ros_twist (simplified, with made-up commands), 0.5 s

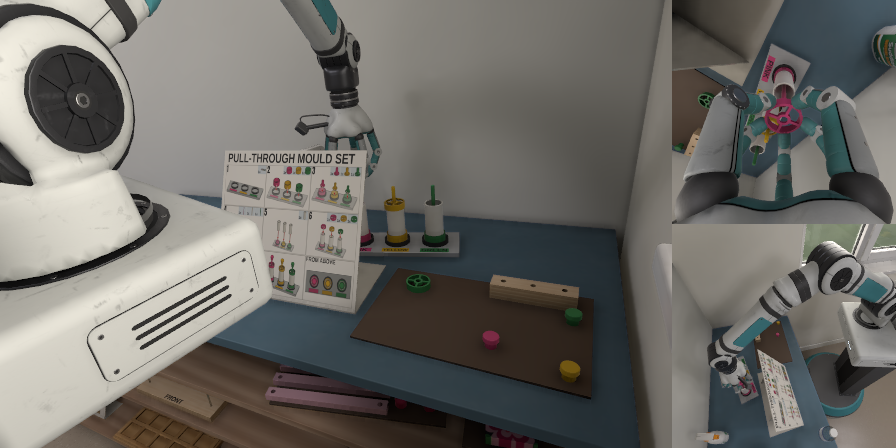R 656 257 185, 0 0 -100, 100 -3 0, 41, tips 0 -29 146, 27 -9 146, 17 23 146, -17 24 146, -28 -9 146. Base. Camera -2 -375 495, 61 67 -42, 68 -72 -13

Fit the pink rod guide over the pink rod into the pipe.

twist: {linear: {x: -0.002, y: 0.000, z: -0.005}, angular: {x: 0.00, y: 0.00, z: 0.00}}
gripper: {position: 0.027}
thumb: {thumb_x: 0.000, thumb_y: 0.000, thumb_z: 0.000}
index: {index_x: 0.000, index_y: 0.000, index_z: 0.000}
middle: {middle_x: 0.000, middle_y: 0.000, middle_z: 0.000}
ring: {ring_x: 0.000, ring_y: 0.000, ring_z: 0.000}
little: {little_x: 0.000, little_y: 0.000, little_z: 0.000}
cmd_vel: {linear: {x: 0.000, y: 0.000}, angular: {z: 0.000}}
